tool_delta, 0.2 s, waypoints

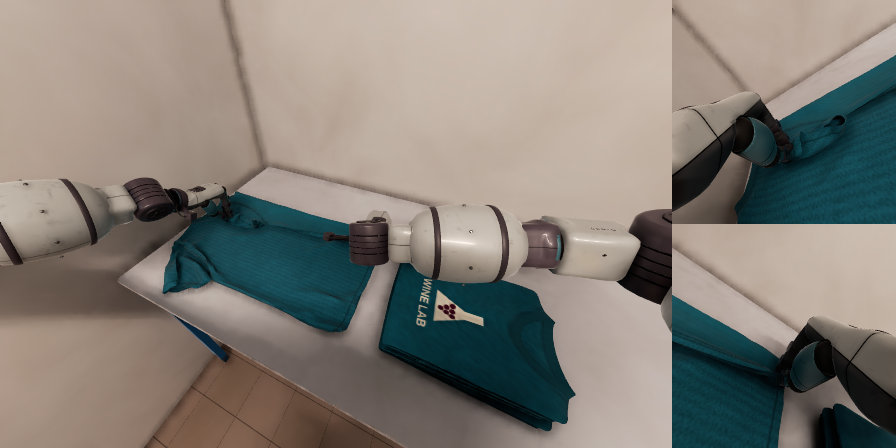R 121 518 478, 13 96 26, 39 -29 87, 0, tips 19 47 154, 29 64 155, 6 64 154. L -382 509 599, 9 96 27, -31 29 -91, 0, tips 18 -48 154, 30 -60 154, 6 -63 154. Base. Head 9 43. Camera 561, 0 68 73, 100 0 0

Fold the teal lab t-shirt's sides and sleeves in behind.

R500500500t507538482i500476489m501489494 L500500500499500501500t508462483i499523489m501512493 B500500500 E500500
